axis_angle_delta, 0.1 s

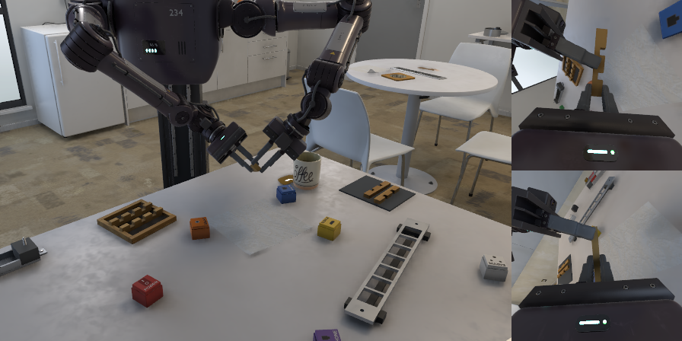R 311 245 132, 53 72 -46, 37 -68 -63, 11. L 357 265 155, 4 -66 -75, 23 74 -64, 19. Base. Camera 1435 242 640, -91 1 -42, 1 100 1

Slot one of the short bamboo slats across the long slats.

right position: 0.0 0.0 0.0; rotation: -0.99 -0.10 0.10 0.3; gripper: 0.0
left position: -0.1 0.1 0.0; rotation: 0.97 0.02 0.26 0.1; gripper: 3.4
base: 0.0 0.0 0.0
